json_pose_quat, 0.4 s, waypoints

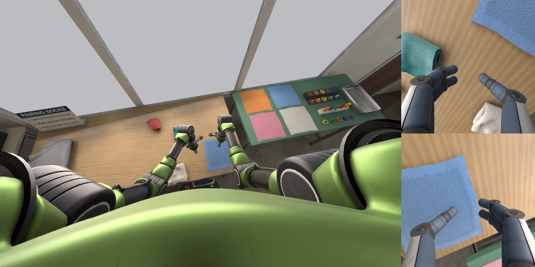R 449 -163 883, 20 5 -98, 98 -10 20, 38, tips 0 -28 146, 12 27 147, -12 27 147. L 409 33 883, 20 4 -98, -87 -45 -20, 38, tips 0 28 145, 12 -27 146, -12 -27 146. Base. Head -5 66. Camera 90 4 1821, 41 -4 -91, -9 -100 1
{"right": {"position": [0.449, -0.163, 0.883], "rotation": [0.051, 0.734, 0.671, 0.091], "gripper": 0.038, "thumb": [0.000, -0.028, 0.146], "index": [0.012, 0.027, 0.147], "middle": [-0.012, 0.027, 0.147]}, "left": {"position": [0.409, 0.033, 0.883], "rotation": [0.073, -0.847, 0.522, -0.076], "gripper": 0.038, "thumb": [0.000, 0.028, 0.145], "index": [0.012, -0.027, 0.146], "middle": [-0.012, -0.027, 0.146]}, "base": [0.000, 0.000, 0.000], "head": [-0.087, 1.151]}

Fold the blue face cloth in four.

{"right": {"position": [0.451, -0.168, 0.881], "rotation": [0.047, 0.734, 0.671, 0.092]}, "left": {"position": [0.410, 0.029, 0.882], "rotation": [0.076, -0.846, 0.522, -0.072], "thumb": [0.000, 0.029, 0.145], "middle": [-0.012, -0.027, 0.147]}, "base": [0.035, -0.065, -0.120]}
